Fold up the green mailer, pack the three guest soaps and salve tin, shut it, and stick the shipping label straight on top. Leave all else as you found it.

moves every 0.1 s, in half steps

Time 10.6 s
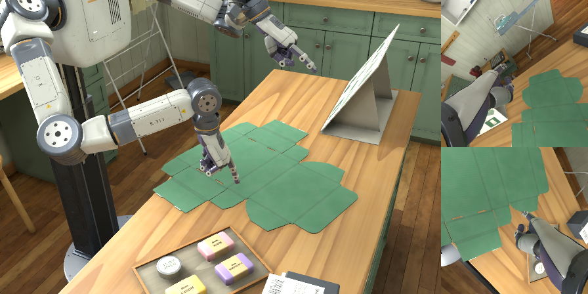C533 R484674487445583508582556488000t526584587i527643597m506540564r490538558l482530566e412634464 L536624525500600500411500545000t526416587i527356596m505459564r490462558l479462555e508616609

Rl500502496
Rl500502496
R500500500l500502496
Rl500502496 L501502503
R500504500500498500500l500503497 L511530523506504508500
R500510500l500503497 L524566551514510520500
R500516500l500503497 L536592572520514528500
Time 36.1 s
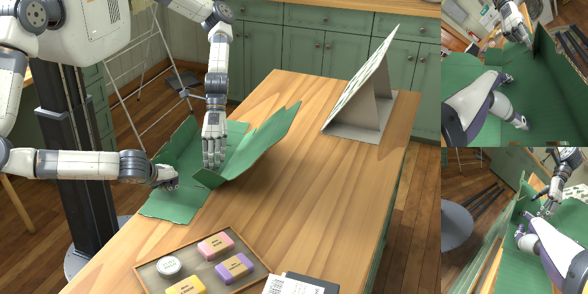C533 R454708505505600508544491589000t525584587i535637603m506540564r490537559l479538554e366645468 L488704548501600496511504599096t515513623i521394624m504393626r487393622l472397603e496629651

R502502494i495500501
R508500471i488506494 Lt499485504m503508501
R513498441500498500500i488509489
R509492414i488509488
R498488406502496501500i498505494 Lt499485504
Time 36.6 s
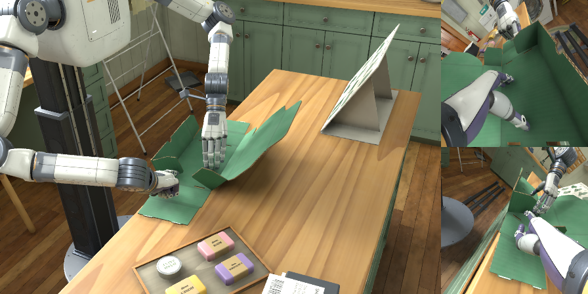C533 R455707494505600508543491590000t525584587i519647592m506540564r490537559l479538554e367643466 L488704548501600497512503599096t515513623i521394624m504393624r487393622l472397603e496629651

R480486408503502499500i504499501
R461488420505512498500i507497505
R428498453505532498500i505497504 Lm504509503
R404506489506550496500e372434497 Lt498484504
R391512514506560496500
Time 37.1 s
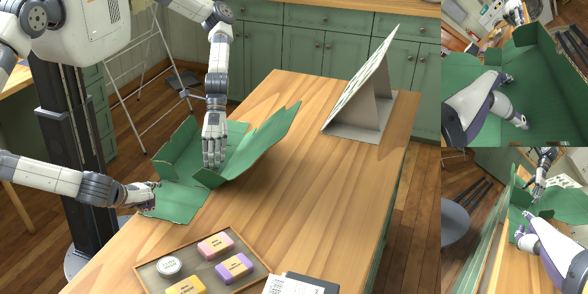C533 R439706482509599510562486577000t525584587i527644597m506540564r490537559l479538554e351633462 L488704548501600496512504599096t515512623i521394624m504393625r487393622l472397603e496629651

R391514520506562494500 Lm503509503
R398530525509558493500 Lt498484503
R401562535510556489500 Lt499485503
R416576534508548488500
R450554522503530492500
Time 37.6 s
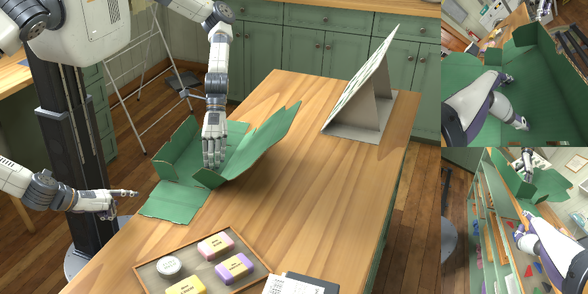C533 R416716490522597510588476541000t525584587i527644596m506540564r490537559l479538554e324625477 L488704549501600496511504599096t515513623i521394624m504393625r487393622l472397603e496629651

R485520505
hold
Lm504511502
hold
L494520506t498485504
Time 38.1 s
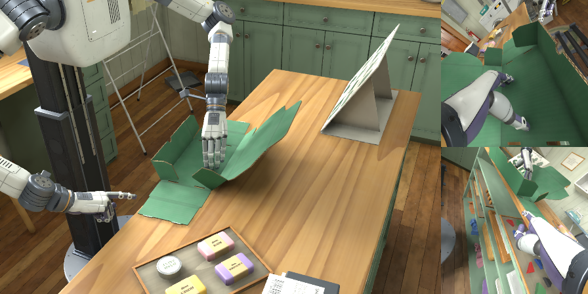C533 R416717490523597509589476539000t525584587i527644596m506540564r490537559l479538554e321626482 L488704548501600496512504599096t515513623i521394624m504393625r487393622l472397603e496629651

R500500500 L492508506506504502500m503510502
R493496508502502501500 L478502503506512502500t499485504
R483490517502506501500 L463498497504520501500t500489503
R473486527500510500500 L447498494504526501500t502495501
R470484532500510500500 L439498491504526501500t502500500m500501500
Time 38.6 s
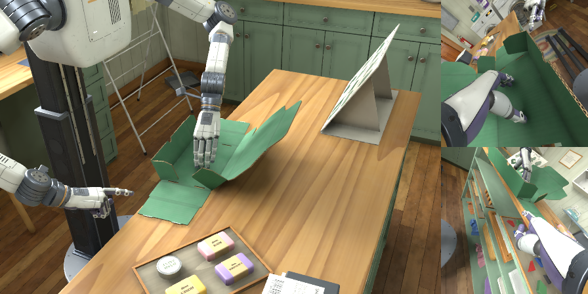C533 R412715493523597508590476535000t525584587i527644596m506540564r490537559l479538554e318624483 L481703548500600499524501597086t513499626i521394624m507403627r487393622l472397603e498629649

R469484533500510500500 L438496489502528501500t502504499m500498500
R472486530500510500500 L442496490503528499500t501510498m499495499
R479490522500508500500 L449498494503522499500t501511498m498493499
R486494514 L455502501502512501500m498494499
R494498506500502500500 L465504509499506502500t500504499
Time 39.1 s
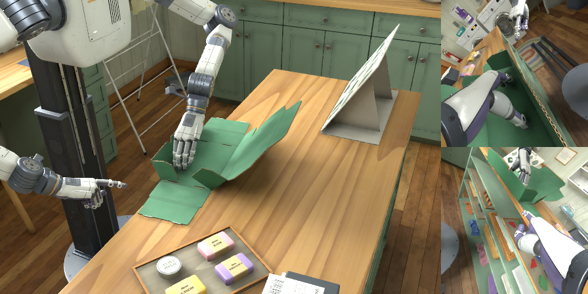C533 R407712499523597507592476530000t525584587i527644596m506540564r490537559l479538554e312619489 L468702547500600500540500592096t515511623i521394624m505395626r487393622l472397603e498630644

R497500503 L475504510499506502500m499498499
L481502512500506500500
L483500511500508500500
L485502514500508500500
L487502512500510500500
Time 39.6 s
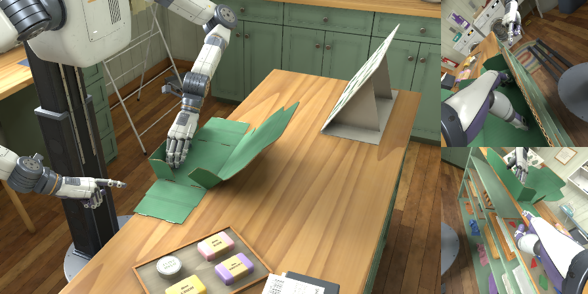C533 R407712499523597507592476529000t525584587i527644596m506540564r490537559l479538554e312619489 L464702549500600500545500589096t515512623i521394624m504394625r487393622l472397603e498630646

L485502512500510500500
L488500510500510500500
L509494499
L533488486
L536488483
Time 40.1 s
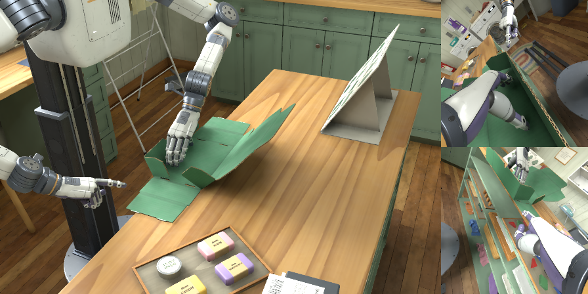C533 R407712499523597507592476529000t525584587i527644596m506540564r490537559l479538554e312619489 L465701550500600500550500587096t515512623i521394624m504394625r487393622l472397603e499628645

hold
hold
hold
hold
hold
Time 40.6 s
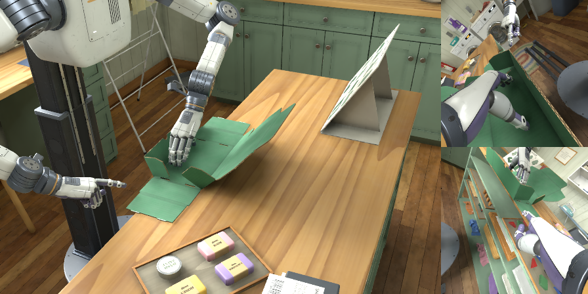C533 R407712499523597507592476529000t525584587i527644596m506540564r490537559l479538554e312619489 L467701549500600500550500587096t515512623i521394624m504394625r487393622l472397603e500627644

R500500500
R499498502
hold
hold
hold
R501508498e503504497 L527502501500486500500
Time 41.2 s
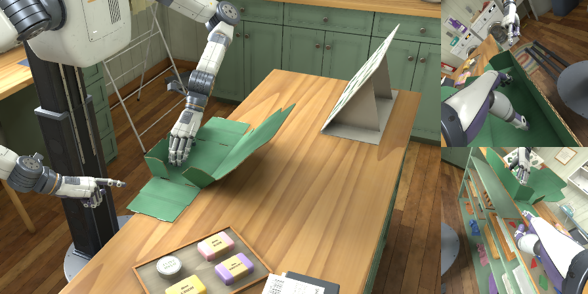C533 R407712499523597507592476529000t525584587i527644596m506540564r490537559l479538554e312619489 L466701549500600500550500587096t515512623i521394624m504394625r487393622l472397603e500627644

R501516496500498500500 L554504504500470500500
R502520494500496500500 L574506507498460499500
R501520496 L571506508497460501500
R501516496500498500500 L561512507498466499500
R501514496500498500500 L545518504500472500500
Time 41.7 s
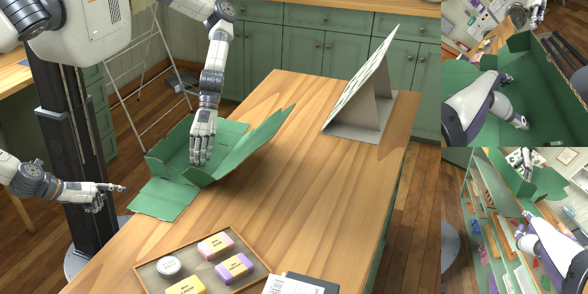C533 R407716499523597508592476531000t525584587i527644596m506540564r490537559l479538554e313622490 L481702550499600499524501597096t515512623i521394624m504394625r487393622l472397603e498628651

L527522501e495506502
L513520500e499502497
Le499502496
L503518503m498500501
hold
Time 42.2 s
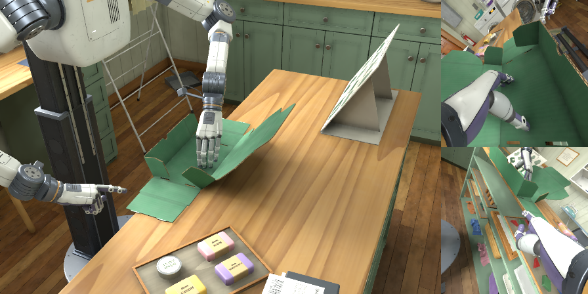C533 R407717498523597508592476532000t525584587i527644596m506540564r490537559l479538554e314623491 L484704550500600497518503598096t515513623i521394624m505393624r487393622l472397603e497628651

hold
Lm497500502
hold
Lt499498501
L505518504504498499500
R503500497 Lm496499501
Lt500497501
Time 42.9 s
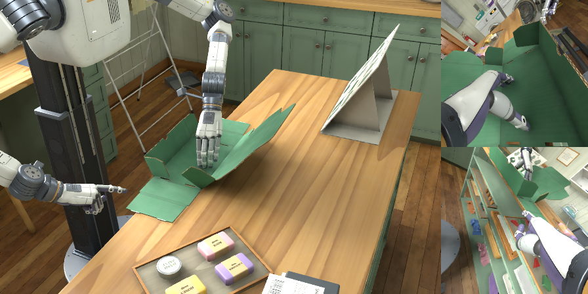C533 R407717498523597508592476532000t525584587i527644596m506540564r490537559l479538554e314623491 L484703550500600496517504598096t515513623i521394624m505394625r487393622l472397603e497628652

hold
hold
R517524500501500498500 Lm496500501
R534542499 L503518503
R551540499501500498500
R559518496 Lt500497501
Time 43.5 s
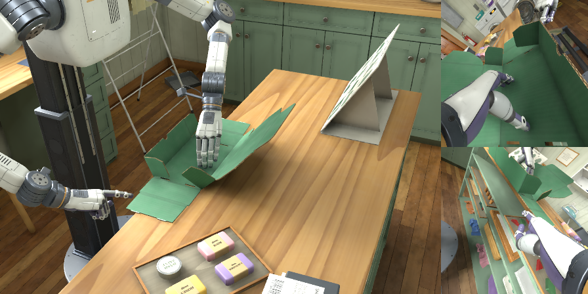C533 R412722498524597508591474532000t525584587i527644596m506540564r490537559l479538554e318630492 L484703550500600496517503598096t515513623i521394624m504393625r487393622l472397603e497628652

R561502494e541516451
R557492495e541502438 Lt500496501
R538470494499496502500e534474423 Lm497501501
R520448492499494504500e529446408
R515434493497486508500i499500500e525438413
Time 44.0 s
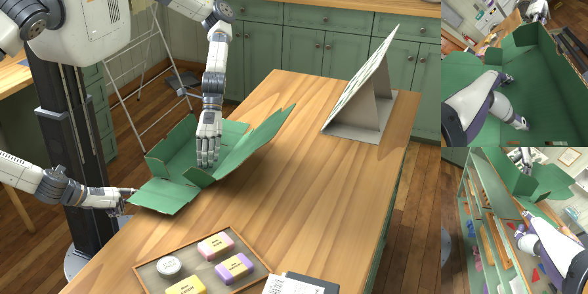C533 R422718497523597508591476534000t525584587i527643598m506540564r490537559l479538554e327627476 L484703550500600496517503598096t515513623i521394624m503393625r487393622l472397603e497628652

R522434493497482509500e522454440
R533438497497476509500i498502497 Lm498502501
R540444501498474506500i499503495
R547454511502472501500i499504494 Lt500496501
R551462518505470498500i501505493 Lm499503501
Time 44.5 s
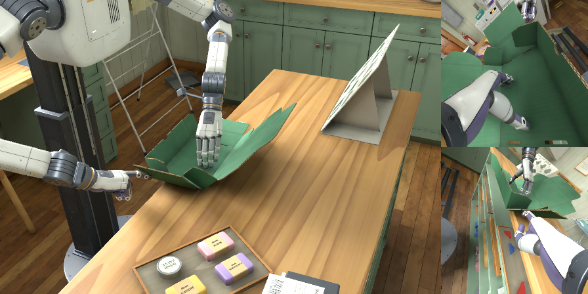C533 R429704497516598509584482552000t525584587i525642597m506540564r490537559l479538554e333621465 L484703550500600497517503598096t515512623i521394624m502392625r487393622l472397603e496628652

R554476528506472494500i502504495 Lm500503501
R549484535507474492500i504500501
R533494527i504496506
R516496514503494497500i504495507 Lt500495501m500504501
R503500503i503496505 Lt500494501
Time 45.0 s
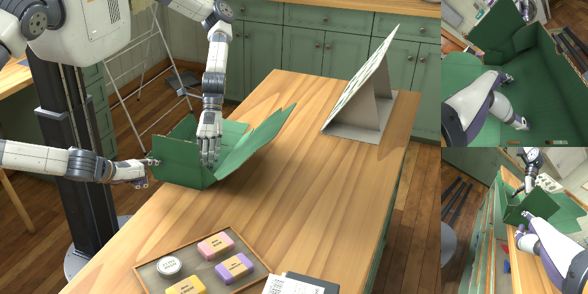C533 R438700503519597515573476564000t525584587i528641600m506540564r490537559l479538554e340628465 L484704550500600497517503599096t516513623i521394624m503392625r487393622l472397603e496628652

Ri501499501
Ri499504495 Lt500493502
R499504496i497505493 Lt499494501m500505502
R480512478497508503500i496505493 Lt499496501m500506502
R462518463495516507500i496506491
